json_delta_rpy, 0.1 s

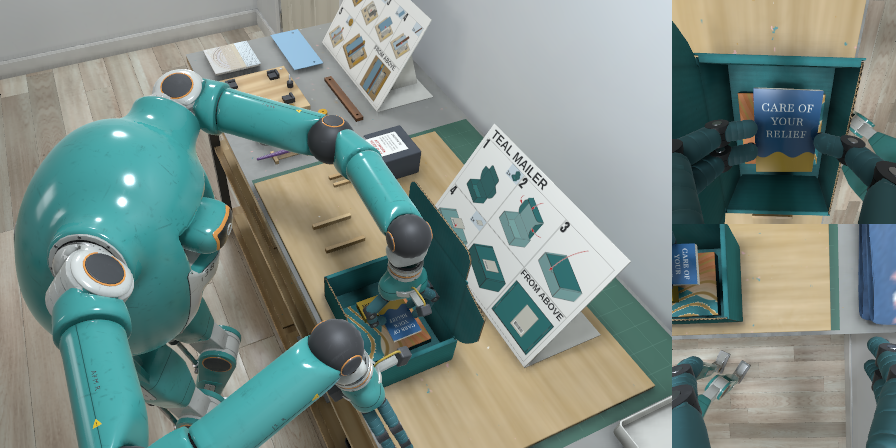R 502 -299 198, 25 17 -95, 53 -85 -1, 126, tips 0 -86 139, 12 84 141, -12 85 140. L 530 -81 126, 0 1 -100, -87 -49 -1, 49, tips 0 35 133, 12 -31 131, -12 -31 131. Base. Camera 494 -737 1091, -9 67 -74, 99 13 0

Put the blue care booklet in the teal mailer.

{"left": {"position": {"x": -0.4, "y": 1.7, "z": -8.9}, "grip": 0.27}}
